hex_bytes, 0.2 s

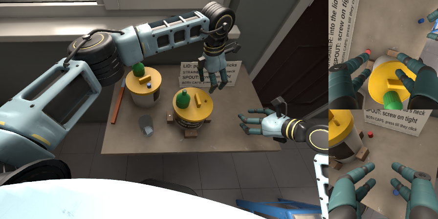R 306 476 254, -33 71 62, 90 3 44, 31, tips 19 -23 131, 19 24 131, -19 23 131, -19 -24 131. L 175 413 373, 19 98 -7, 31 -13 -94, 52, tips 19 34 131, 19 -34 131, -19 -34 131, -19 34 131. Base. Camera 580, 0 85 52, 100 0 0

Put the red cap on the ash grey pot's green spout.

7028F585175370F898B8D80080080080080080080080080080080080088A6A99A27CB8A16CC897800800800800800800800800800800800800800800800
